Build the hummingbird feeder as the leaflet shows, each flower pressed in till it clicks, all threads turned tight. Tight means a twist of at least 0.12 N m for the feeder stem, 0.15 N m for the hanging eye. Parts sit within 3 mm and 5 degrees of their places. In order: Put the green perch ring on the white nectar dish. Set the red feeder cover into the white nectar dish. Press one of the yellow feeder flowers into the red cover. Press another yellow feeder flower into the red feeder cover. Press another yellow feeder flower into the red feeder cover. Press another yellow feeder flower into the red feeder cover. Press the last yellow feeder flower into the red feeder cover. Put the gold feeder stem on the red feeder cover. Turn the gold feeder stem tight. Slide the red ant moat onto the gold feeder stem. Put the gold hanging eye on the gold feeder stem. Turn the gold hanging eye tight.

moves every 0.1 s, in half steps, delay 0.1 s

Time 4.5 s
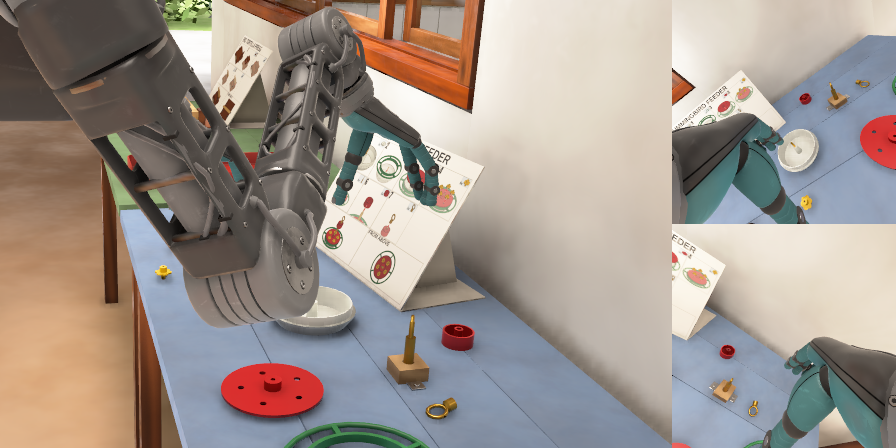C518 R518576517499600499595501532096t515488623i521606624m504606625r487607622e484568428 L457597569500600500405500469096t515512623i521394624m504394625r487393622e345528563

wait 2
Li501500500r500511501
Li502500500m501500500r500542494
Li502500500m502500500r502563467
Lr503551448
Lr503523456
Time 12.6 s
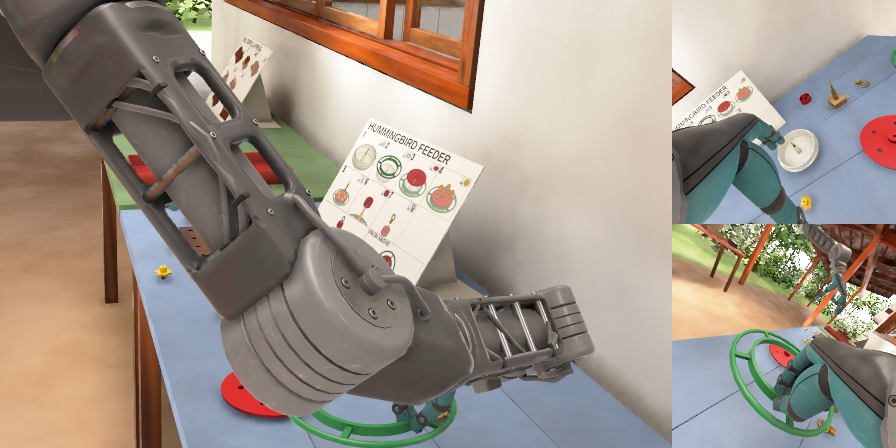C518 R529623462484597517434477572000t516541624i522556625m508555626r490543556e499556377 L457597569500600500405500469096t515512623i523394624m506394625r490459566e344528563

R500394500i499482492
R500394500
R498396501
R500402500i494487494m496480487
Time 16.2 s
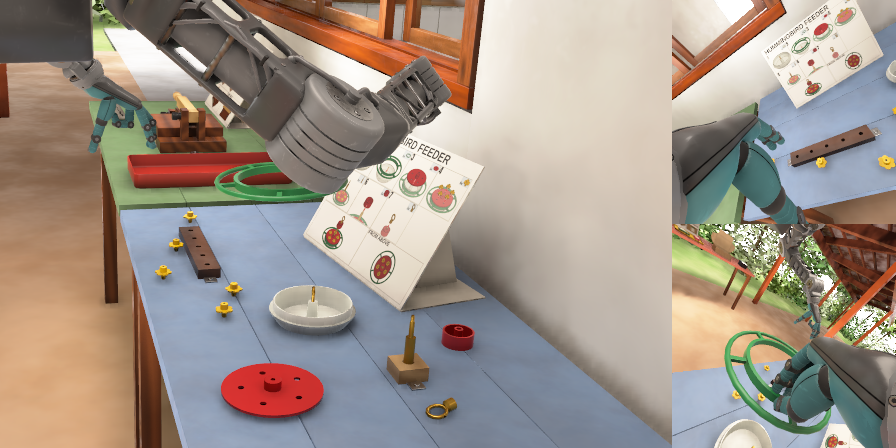C518 R498587569480597513418476553000t515540624i526555625m506556626r490543556e499545470 L401597653500600500416500446096t515512623i523394624m506394625r490459566e295528618

hold
R507534500500510500500t507533483i492485492
R515568502500520500500
R518592503501526502500
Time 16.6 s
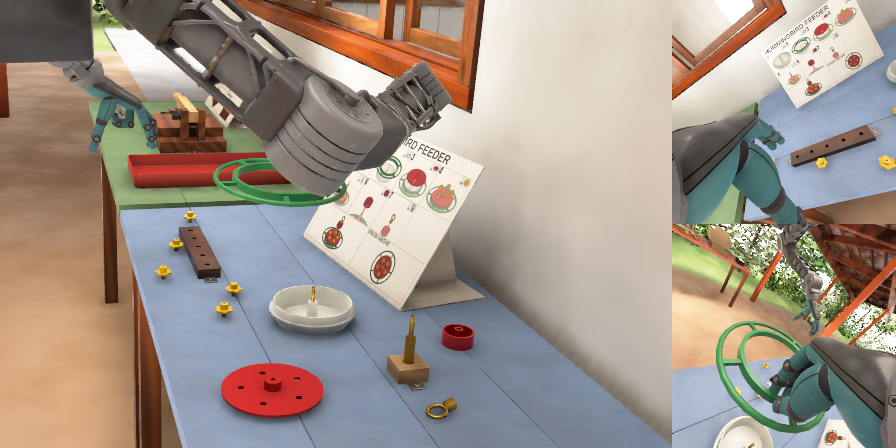C518 R500592569481597514421477556000t515538625i528551624m508556626r490543556e498546469 L401597653500600500416500446096t515512623i523394624m506394625r490459566e295528618

R520592506500526500500
R522594505500528500500
R521594504500526500500
R519594505500526500500t509534482
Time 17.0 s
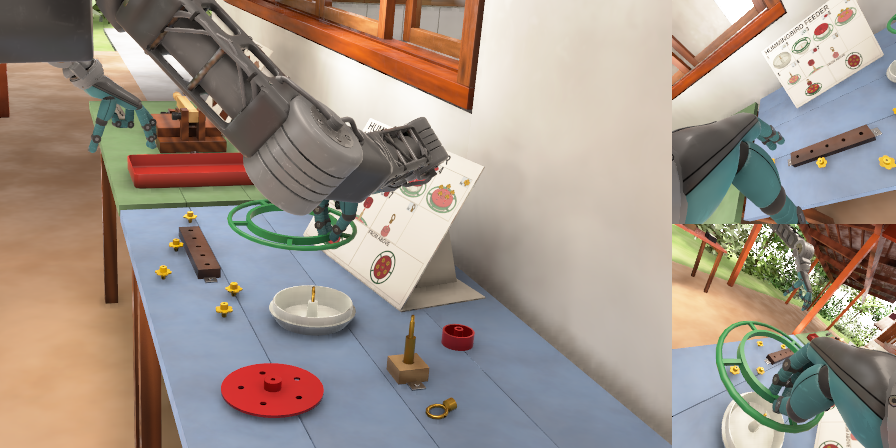C518 R504611570484597517433476570000t515538624i528551624m508556626r490543556e494551469 L401597653500600501416500446096t515512623i523394624m506394625r490459566e295528618

R517594509500526500500e479526512
R513594506502526499500
R507592500500526500500
R499570498500522500500
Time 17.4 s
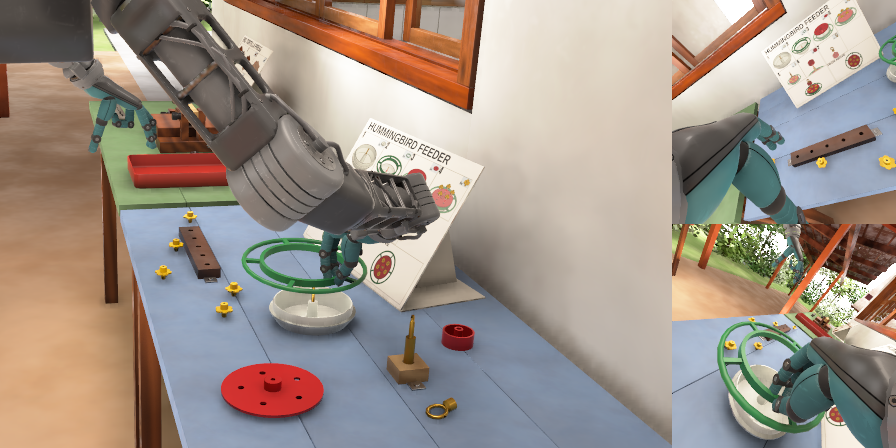C518 R507628571486597519445476580000t516538624i528552624m508556626r490543556e489557472 L401597653500600501416500446096t515512623i523394624m506394625r490459566e294528618

R496544498500516500500t509534483i491485493
R496522498501510497500
R499512498
hold
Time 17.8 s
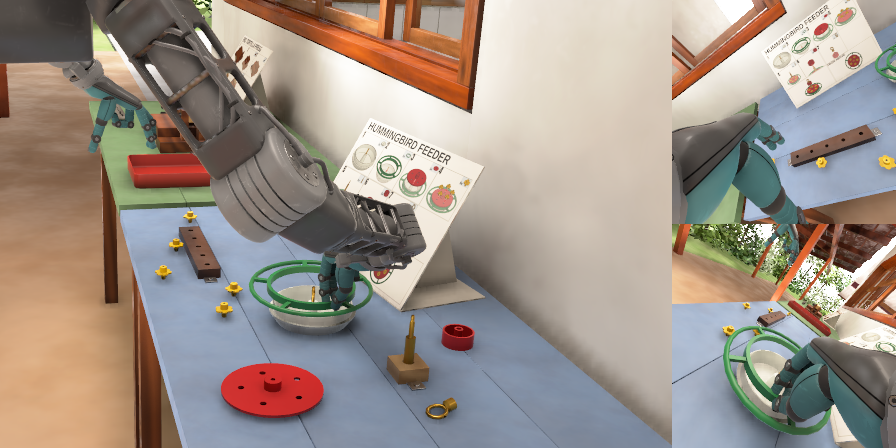C518 R506639571489597521455477586000t517539624i526554625m507555626r490543556e485561472 L401597653500600500416500446096t515512623i523394624m506394625r490459566e294528618

Rt507533483i494481491
hold
hold
R498498504492500498500t505532483i499481491m498483489
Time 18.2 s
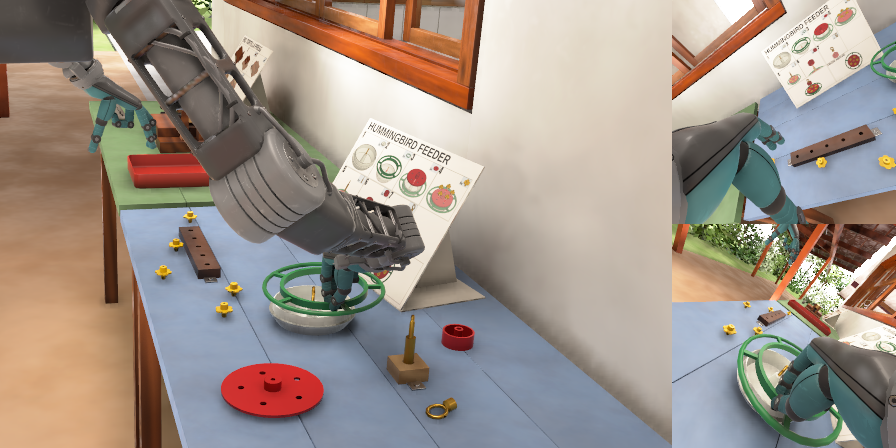C518 R506639571489597521455477586000t520540624i520556626m507551624r490543556e484561472 L401597653500600500416500446096t515512623i523394624m506394625r490459566e294528618

R494496506485502495500t499530485m499488493
R494496509482502494500t489522489i499478489m500500501
R492498507482500494500t486519491i498479490m500503503
R496504505t485519491i497479490
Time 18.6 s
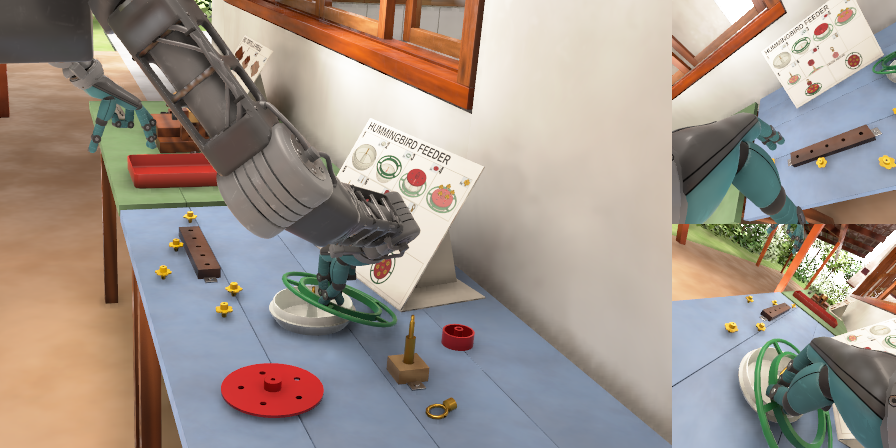C518 R505639571492599513455485588000t531548621i522556626m505538616r490543556e486560473 L401597653500600500416500446096t515512623i523394624m506394625r490459566e294528618

R498506504495500499500t484520489i497481491m500499499
R499508498t483521489
R500504500
Ri492483492
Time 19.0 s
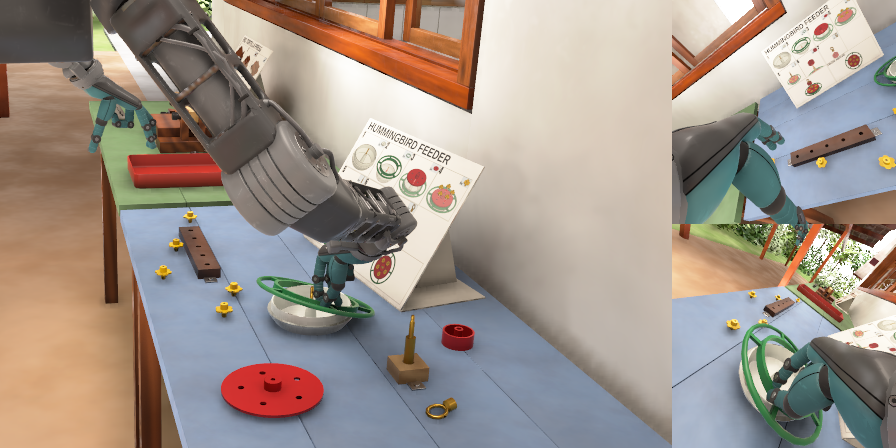C518 R505640572494600507455491589000t524544623i530557626m505539617r490543556e487560474 L401597653500600500416500446096t515512623i523394624m506394625r490459566e294528618

Ri490481491
R500500500t489524488i490479491m500497498
hold
Rt495517493i493483494
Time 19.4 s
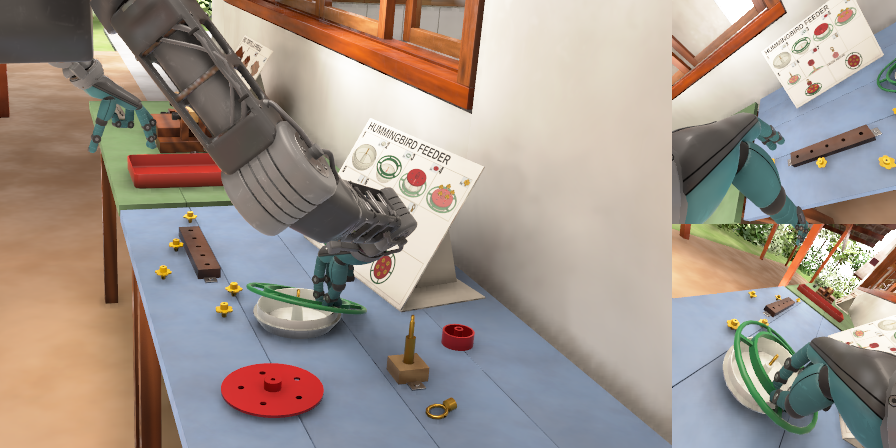C518 R505640572494600507455491589000t524545622i528558626m505540618r490543556e487560474 L401597653500600500416500446096t515512623i523394624m506394625r490459566e294528618

Rt498504498i503491497m500501500
R500500500t505497500i507499499m500504502
R500496500t504495500i504502499m500506503
R501490502t504495500i503504499m500508503
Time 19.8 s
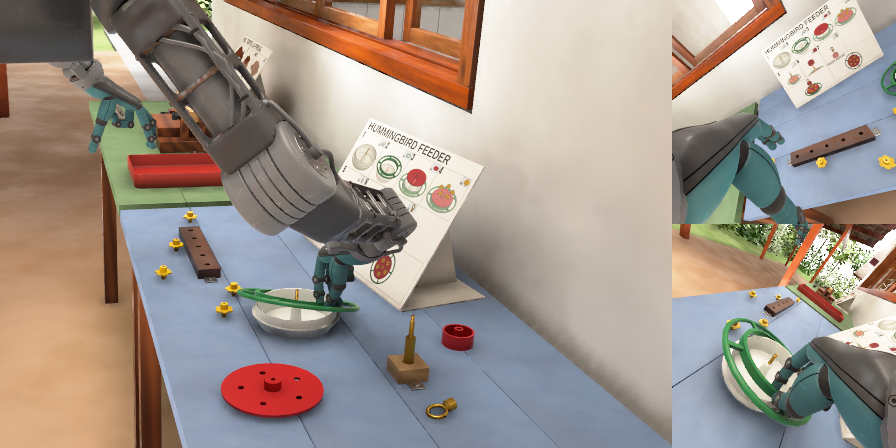C518 R505640572494600507455491589000t520545623i527559626m505538616r490543556e487560474 L401597653500600500416500446096t515512623i523394624m506394625r490459566e294528618

R500484500t497480501i501514499m500524506r500498504
R500480500t494473502i497521499m500528506r500499505
R500480500t493477501i496517500m501529505r500499506
R500480500t495485500i496508500m501518502r500499506
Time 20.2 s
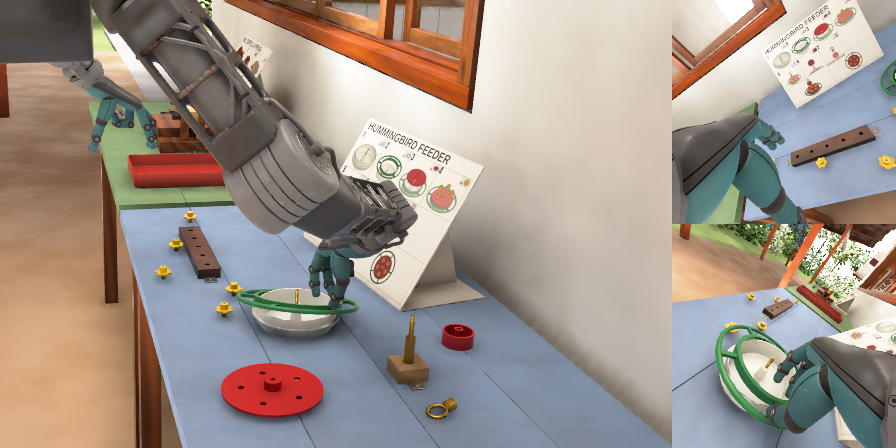C518 R505637572494600507455491589034t519523624i528577625m505566624r490542560e488559473 L401597653500600500416500446096t515512623i523394624m506394625r490459566e294528618

R497484499492506502500t497494500i497501500m501510501
R495492499483510503500r500499503
R495496499479512504500
R493496497479512504500m500501500r500500501
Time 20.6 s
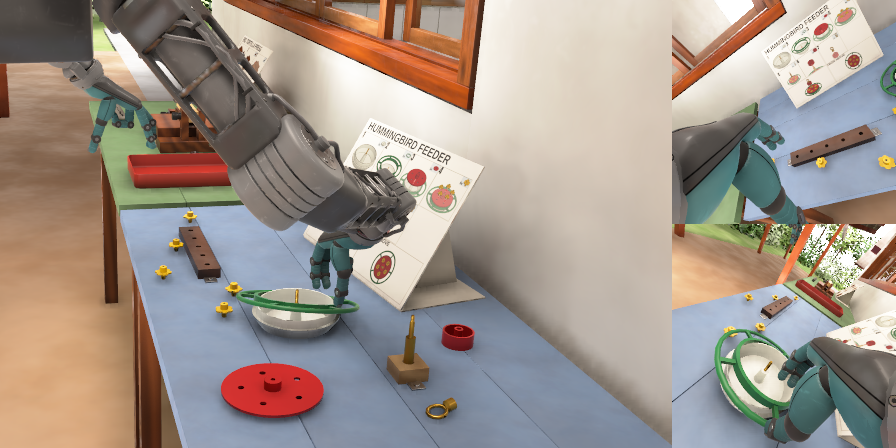C518 R504635571493600502458495591052t516513624i524580625m506579625r490540565e489557473 L401597653500600500416500446096t515512623i523394624m506394625r490459566e294528618

R491498496480512505500
R492498498480512505500
R493498500479514504500
R493496497479514504500
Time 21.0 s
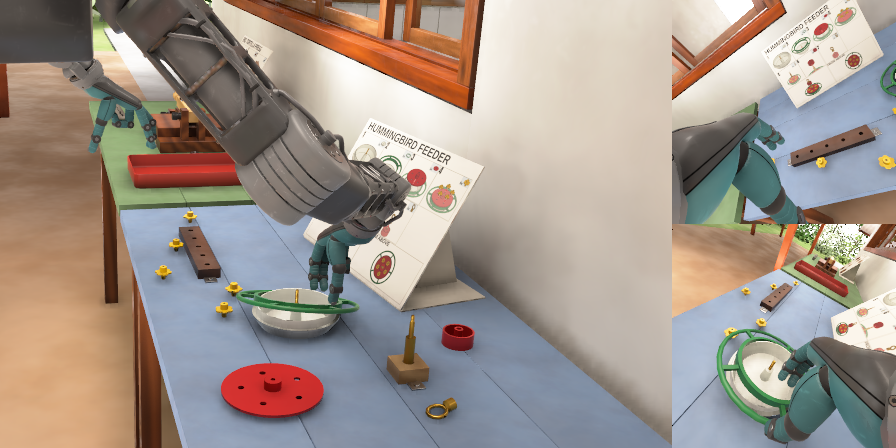C518 R503634570489599488466508594052t515513624i524580625m506580625r490540566e491557475 L401597653500600500416500446096t515512623i523394624m506394625r490459566e294528618

R493496497479512504500
R493498497481510504500
R496500500488508503500e509494511
hold
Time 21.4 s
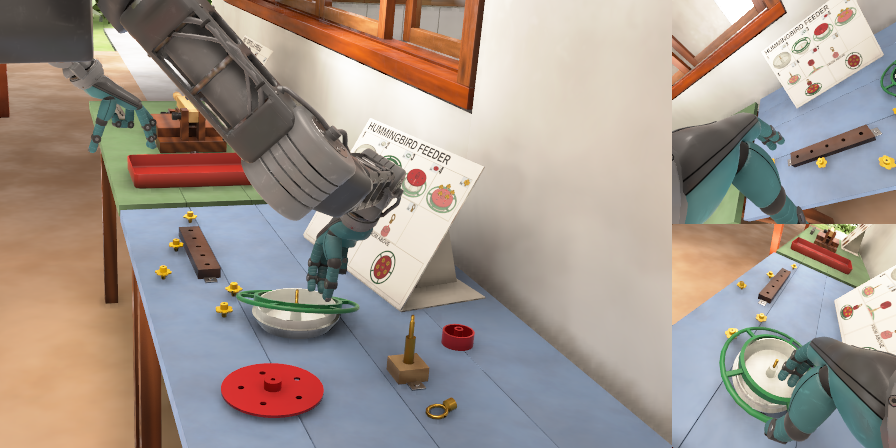C518 R501633569485595474475522594052t515513624i524580625m506580625r490540566e492556478 L401597653500600500416500446096t515512623i523394624m506394625r490459566e294528618

hold
hold
hold
R486504492500502493500
R473510486501504486500
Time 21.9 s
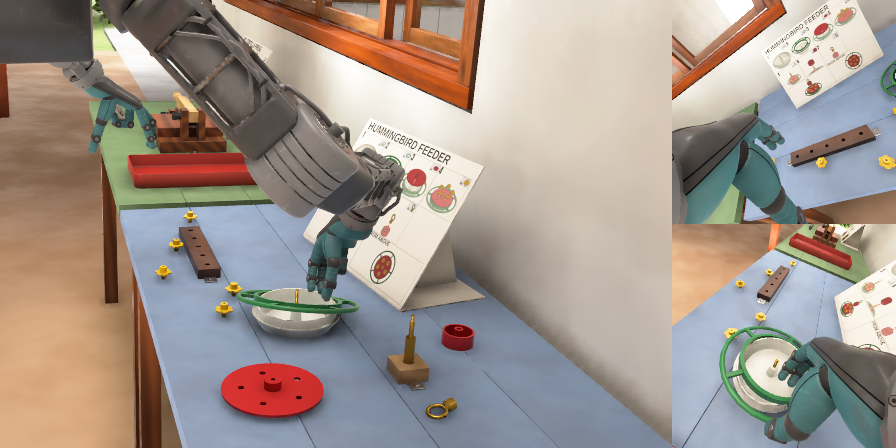C518 R501634569484595473476523594052t515513624i524580625m506580625r490540566e493555479 L401597653500600500416500446096t515512623i523394624m506394625r490459566e294528618

R465516481501504483500
R473516486502504485500
R486518488
R495520491
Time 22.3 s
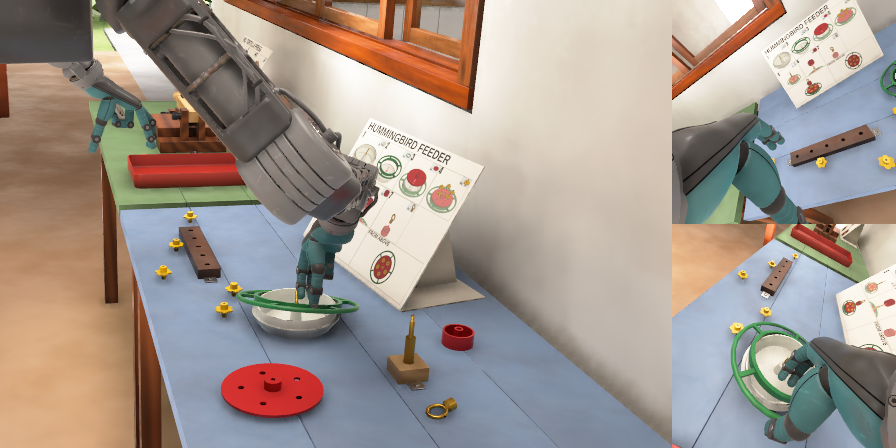C518 R496636566493596474481524595052t515513624i524580625m506580625r490540566e491556473 L401597653500600500416500446096t515512623i523394624m506394625r490459566e294528618

R500514496
R500506500
hold
hold
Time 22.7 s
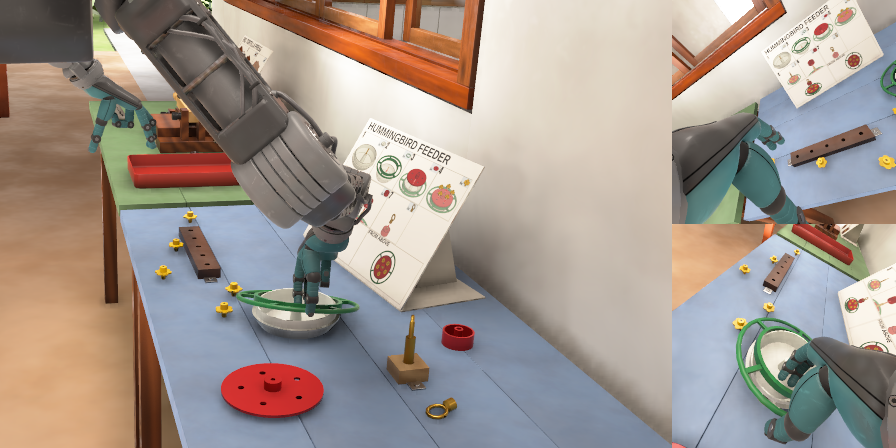C518 R495639565494596474481524595052t515513624i524580625m506580625r490540566e490556472 L401597653500600500416500446096t515512623i523394624m506394625r490459566e294528618

R500500500t500505500i499495500m500495500
hold
Rt500505500i500495500m500495500
Rt500504500i500495500m500495500
Rt500504500i500495500m500495500
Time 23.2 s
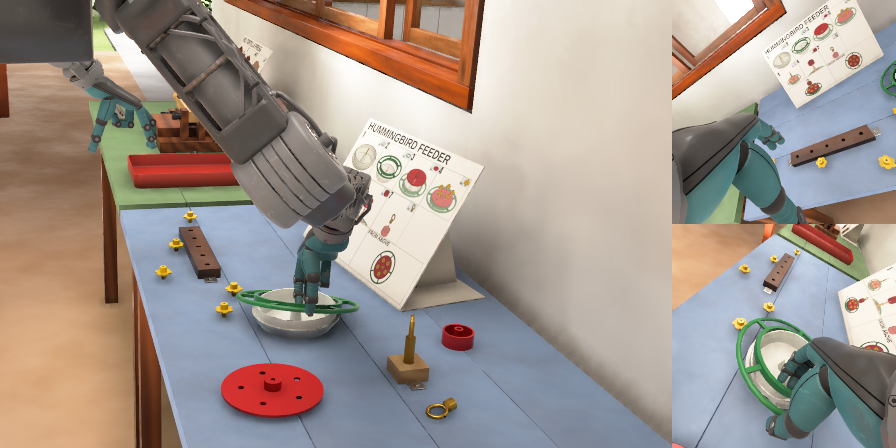C518 R495639565494596474481524595044t515517624i523576625m506576625r490540566e490557472 L401597653500600500416500446096t515512623i523394624m506394625r490459566e294528618

Rt500504500i500495500m500495500
Rt499504500i500495500m500495500
Rt499501500i501500500m501500500
Rt500506499i500498499m500498499
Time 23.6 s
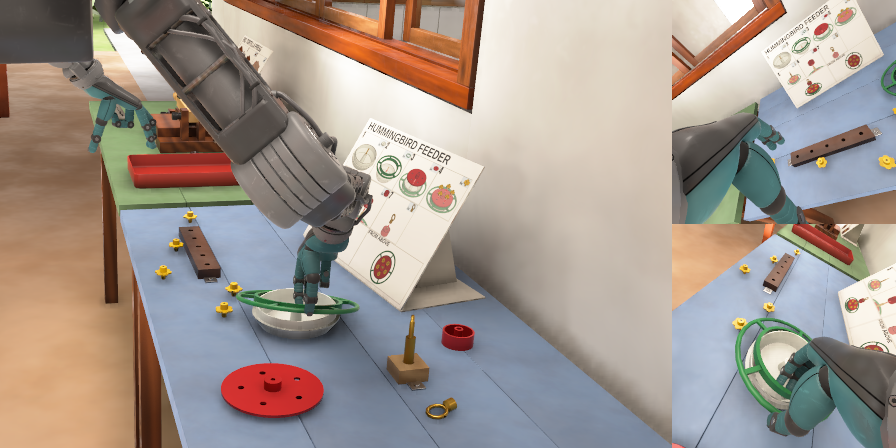C518 R495639565494596474481524595035t516521625i524571625m506571625r490540566e490557472 L401597653500600500416500446096t515512623i523394624m506394625r490459566e294528618

Rt501512497i499495499m500495498r500500497
Rt501516496i499492498m499492497
Rr500500497
Rt501515497i499491499m500492498r500500497
hold
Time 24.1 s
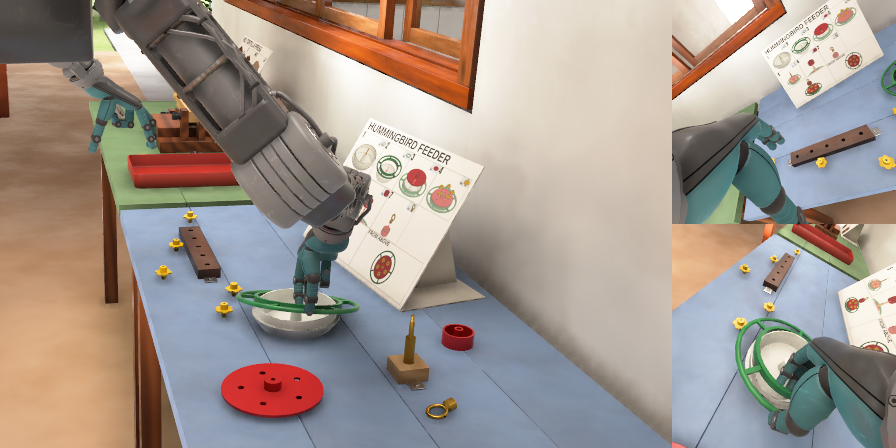C518 R495639565494596474481525595032t515523624i524570625m506570625r490540563e490557472 L401597653500600500416500446096t515512623i523394624m506394625r490459566e294528618

Ri499492498r500500497
Rr500501497
hold
Rr500501497
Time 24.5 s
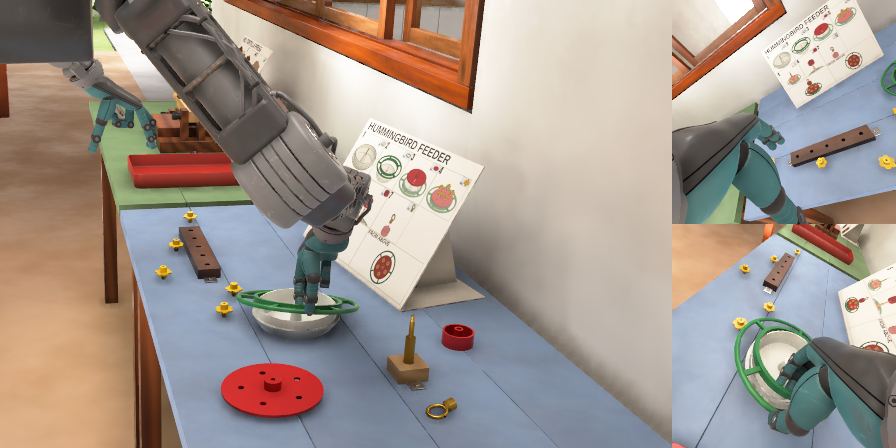C518 R495639565494596474481525595032t515523624i524570625m507570625r490541559e490557472 L401597653500600500416500446096t515512623i523394624m506394625r490459566e294528618

R500500500502500499500
R499498498504500500500
R498498497508500498500r500501499
R499498494512500497500
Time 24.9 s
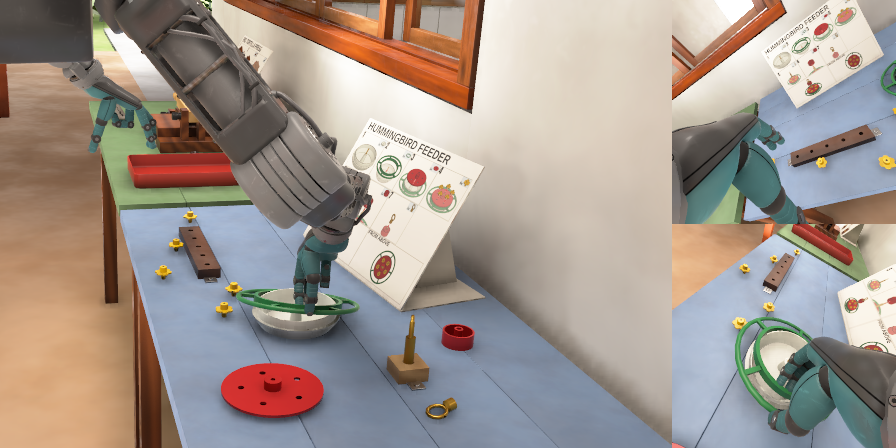C518 R495639565495597475481524595032t515523624i524570625m507570625r490542556e490556472 L401597653500600500416500446096t515512623i523394624m506394625r490459566e294528618

R498502492516498495500
R496504489517498494500
R494504487517500494500
R496504489516500495500
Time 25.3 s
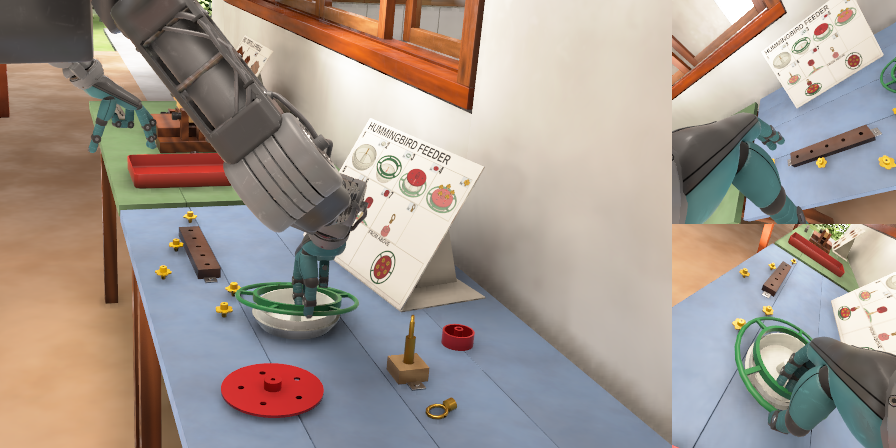C518 R495639564498599485481515597032t515523624i524570625m507570625r490543556e488556466 L401597653500600500416500446096t515512623i523394624m506394625r490459566e294528618

R498504489514500496500
R499502494
R500502496
hold
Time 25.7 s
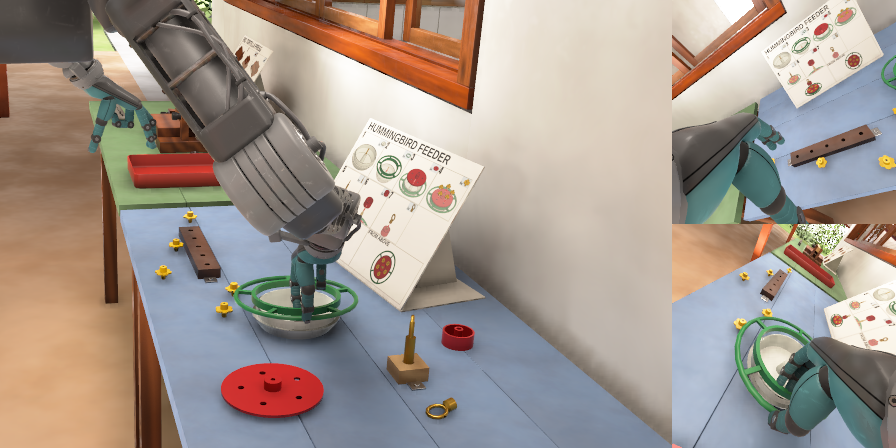C518 R494640562501600493482507598032t515523624i524570625m507570625r490543556e486555461 L401597653500600500416500446096t515512623i523394624m506394625r490459566e294528618

Rt502515496m499492497
hold
hold
R500500500499500498500
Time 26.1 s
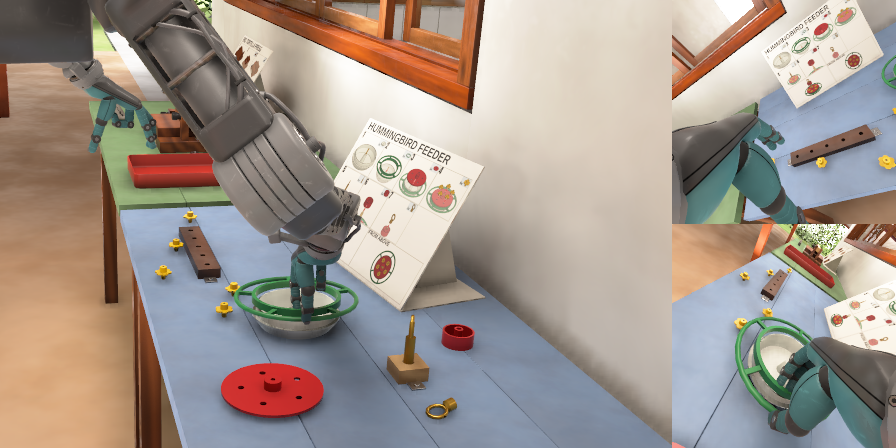C518 R494640562501600493482507598032t515523624i524570625m506570625r490543556e486555461 L401597653500600500416500446096t515512623i523394624m506394625r490459566e294528618

R502502499
R501506497
R501510495
R501512495503500501500
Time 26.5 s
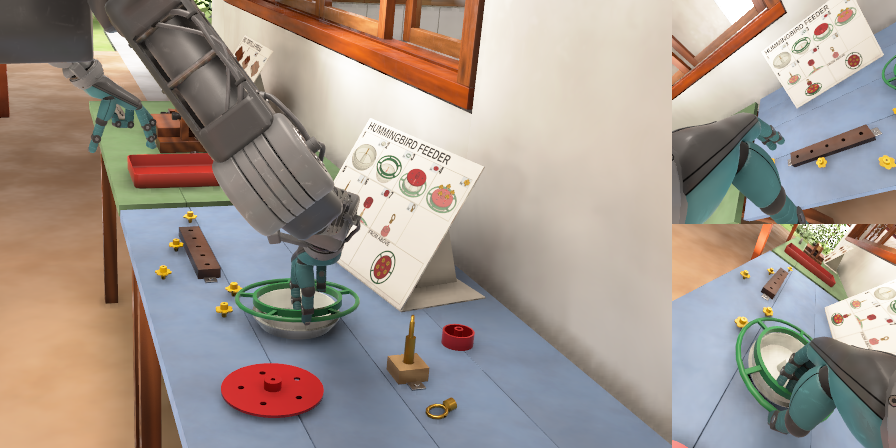C518 R494641562502600493482507598032t516523624i523570625m506569625r490543556e486555461 L401597653500600500416500446096t515512623i523394624m506394625r490459566e294528618

R500512496504500500500
R501510497504500500500
R502506499
R500502500503500501500
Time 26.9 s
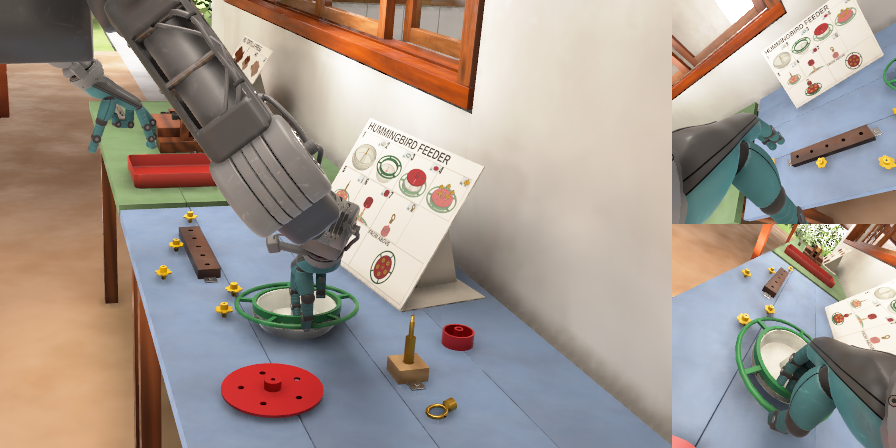C518 R494643561502600495482506598032t516523624i523570625m506569625r490543556e486555461 L401597653500600500416500446096t515512623i523394624m506394625r490459566e294528618

R500502500
hold
hold
R500498500t501508499i500496499m500496499 L511524530500490500500t500489501i500515501m500512500e520552486
